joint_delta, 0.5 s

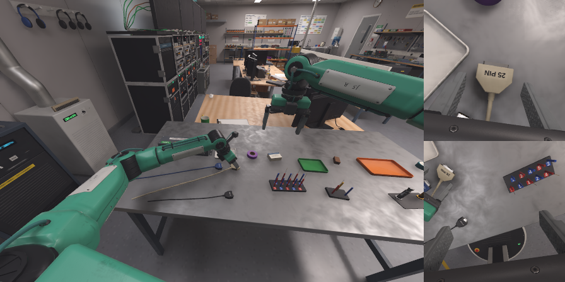R joints 109 24 -93 79 -74 97 -124, 654 -99 320, 0 0 -100, 0 -100 0, 110. L joints 64 30 -71 89 64 -65 7, 697 67 54, 34 -37 -87, -75 -67 0, 70. Torso joints 651. Camera 140 25 607, 77 22 -60, 28 -96 0

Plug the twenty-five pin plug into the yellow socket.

L480474492457483528486500
